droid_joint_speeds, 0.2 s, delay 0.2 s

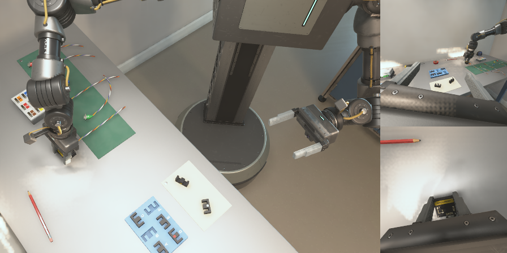R joints 70 74 -90 88 -62 -17 -38, 465 -619 867, 19 -17 -97, -65 -76 0, 44. L joints 24 22 -20 131 -53 -19 -132, 468 16 1107, 41 -91 -7, -89 -38 -24, 110. Torso joints 781. Camera 880 -272 1855, -49 5 -87, -5 100 8

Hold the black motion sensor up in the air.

[0.14, 0.06, 0.08, 0.10, -0.23, 0.01, 0.05, 0.69, 0.11, -0.05, -0.10, 0.01, -0.07, -0.16, 0.05, 0.36, 0.001]
